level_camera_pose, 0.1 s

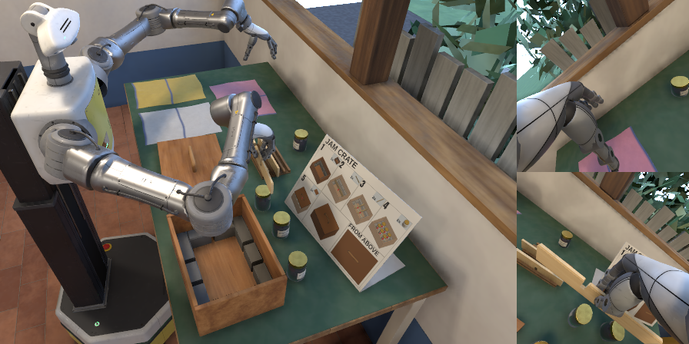R 21 812 960, 1 100 0, 93 -1 36, 2, tips 17 39 134, 25 59 135, 6 58 135, -11 56 131. L 23 744 1514, 0 100 0, -96 0 -28, 104, tips 9 10 133, 25 -112 135, 6 -113 135, -11 -113 131. Base. Camera 1046, 2 68 73, 100 -2 0
R505703490501600500593499536002t500500500i500500500m500500500r500500500 L506686628500600500404500472104t500500500i500500500m500500500r500500500 B500500500

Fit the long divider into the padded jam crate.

R502703480500600500593500536000t500523491i497486494m500493496r500497499 L506686629
